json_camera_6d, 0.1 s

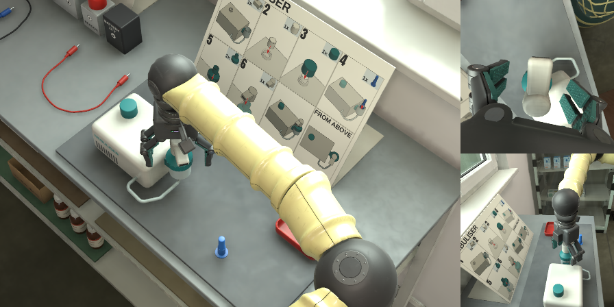R -102 3 1514, -1 57 82, -100 2 -3, 102. Camera 1366, 1 -57 -82
{"arm": {"position": [-0.102, 0.003, 1.514], "rotation": [0.028, 0.821, -0.571, -1.000, 0.016, -0.027], "gripper": 0.102}}

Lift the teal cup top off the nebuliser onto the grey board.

{"arm": {"position": [-0.101, 0.005, 1.512], "rotation": [-0.154, 0.810, -0.566, -0.988, -0.134, 0.077], "gripper": 0.102}}
